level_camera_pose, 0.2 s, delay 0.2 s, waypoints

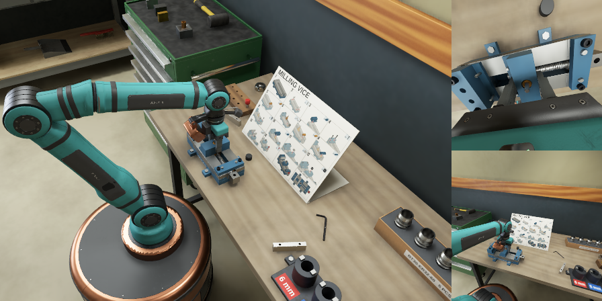R -29 952 1004, -1 100 0, 49 0 -87, 40. Camera 1842, 1 70 72, 100 -1 0
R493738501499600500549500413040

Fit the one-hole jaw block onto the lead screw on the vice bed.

R493739501500600500550500413050
